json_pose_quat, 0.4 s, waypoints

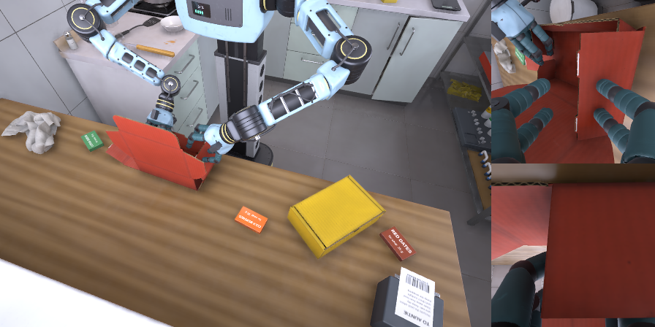R 465 -98 48, 79 0 -61, 0 100 0, 0, tips 17 -4 130, 19 8 130, -19 6 130, -19 -3 128. L 475 108 140, 0 -70 -71, 0 71 -70, 47, tips 19 32 131, 19 -32 131, -19 -31 131, -19 32 131. Base. Camera 911 418 730, -58 -22 -79, -37 93 1
{"right": {"position": [0.465, -0.098, 0.048], "rotation": [0.443, 0.000, 0.897, 0.002], "gripper": 0.000, "thumb": [0.017, -0.004, 0.130], "index": [0.019, 0.008, 0.130], "middle": [-0.019, 0.006, 0.130], "ring": [-0.019, -0.003, 0.128]}, "left": {"position": [0.475, 0.108, 0.140], "rotation": [0.001, 0.001, -0.926, 0.378], "gripper": 0.047, "thumb": [0.019, 0.032, 0.131], "index": [0.019, -0.032, 0.131], "middle": [-0.019, -0.031, 0.131], "ring": [-0.019, 0.032, 0.131]}, "base": [0.000, 0.000, 0.000]}

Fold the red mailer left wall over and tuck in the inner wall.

{"right": {"position": [0.467, -0.099, 0.041], "rotation": [0.447, -0.001, 0.894, -0.001], "thumb": [0.018, 0.022, 0.112], "index": [0.019, -0.029, 0.101], "middle": [-0.019, -0.031, 0.100], "ring": [-0.019, 0.030, 0.101]}, "left": {"position": [0.476, 0.154, 0.141], "rotation": [0.001, 0.001, -0.925, 0.381], "gripper": 0.046, "thumb": [0.019, 0.031, 0.131], "ring": [-0.019, 0.031, 0.131]}}
